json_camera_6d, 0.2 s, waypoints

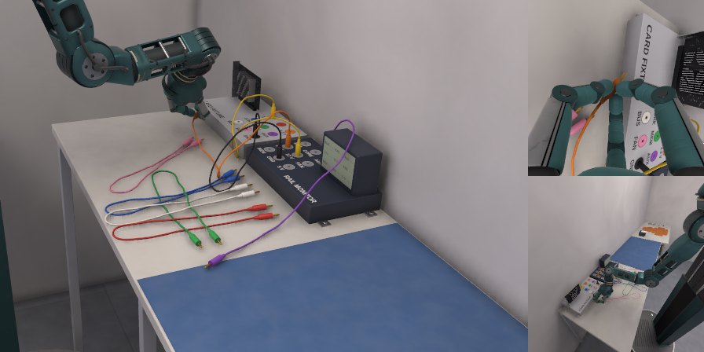R -165 -160 1664, 15 42 89, 96 -28 -3, 7, tips 0 -13 152, 8 5 150, -12 7 152. Base. Camera 677, 6 -89 -45
{"arm": {"position": [-0.165, -0.160, 1.664], "rotation": [-0.233, -0.864, 0.446, 0.960, -0.277, -0.034], "gripper": 0.007, "thumb": [0.000, -0.013, 0.152], "index": [0.008, 0.005, 0.150], "middle": [-0.012, 0.007, 0.152]}, "base": [0.000, 0.000, 0.000]}

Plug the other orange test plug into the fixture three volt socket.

{"arm": {"position": [-0.148, -0.165, 1.657], "rotation": [0.161, -0.868, 0.469, 0.889, -0.079, -0.452], "gripper": 0.003, "thumb": [0.000, -0.010, 0.151], "index": [0.008, 0.004, 0.150], "middle": [-0.009, 0.005, 0.150]}, "base": [0.000, 0.000, 0.000]}
